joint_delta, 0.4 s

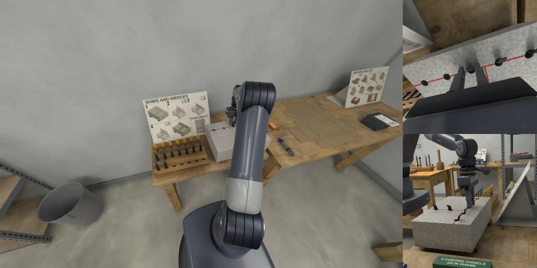R joints 25 52 59 0 68 -24, 581 -244 105, 1 -1 -100, -2 -100 1, 26. Torso joints 494. Base. Camera 18 131 699, 65 -18 -74, -27 -96 0

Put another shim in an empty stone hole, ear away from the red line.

R480452527504527519500 B500500500
